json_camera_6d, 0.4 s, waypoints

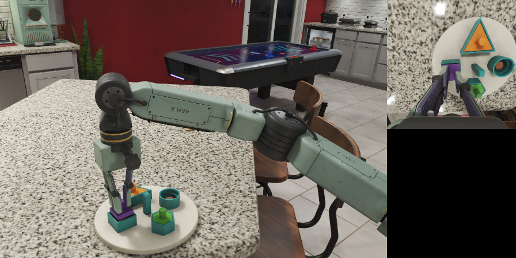R -160 157 740, -2 92 38, 82 -20 54, 14. Base. Camera 514, 2 -92 -38
{"arm": {"position": [-0.160, 0.157, 0.740], "rotation": [-0.575, -0.324, 0.751, 0.818, -0.203, 0.538], "gripper": 0.014}, "base": [0.000, 0.000, 0.000]}

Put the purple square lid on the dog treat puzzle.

{"arm": {"position": [-0.160, 0.166, 0.744], "rotation": [-0.575, -0.324, 0.751, 0.818, -0.202, 0.539], "gripper": 0.009}, "base": [0.000, 0.000, 0.000]}
